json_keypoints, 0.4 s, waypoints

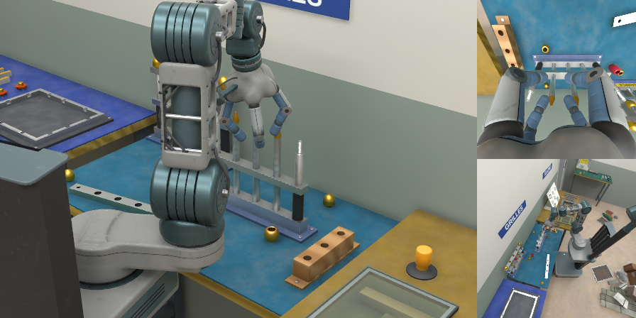R 460 -119 1049, 20 -5 -98, 85 51 14, 50, tips 0 -35 157, 34 0 157, 0 34 157, -34 0 157. Base. Camera -829 -721 1709, 80 40 -45, 45 -90 -1
{"arm": {"points": [436.3, -113.1, 1166.0, 430.4, -137.2, 1043.5, 489.6, -101.3, 1053.6], "thumb": [0.0, -34.8, 157.1], "index": [34.1, 0.0, 157.3], "middle": [0.0, 34.2, 157.3], "ring": [-33.9, 0.0, 156.9]}, "base": [0.0, 0.0, 0.000]}

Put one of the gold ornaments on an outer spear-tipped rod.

{"arm": {"points": [404.6, -143.5, 1013.3, 413.8, -171.9, 891.9, 471.6, -135.6, 908.0], "index": [34.9, 0.0, 157.3], "middle": [0.0, 34.9, 157.2], "ring": [-34.0, 0.0, 156.8]}, "base": [0.1, 0.0, 0.000]}
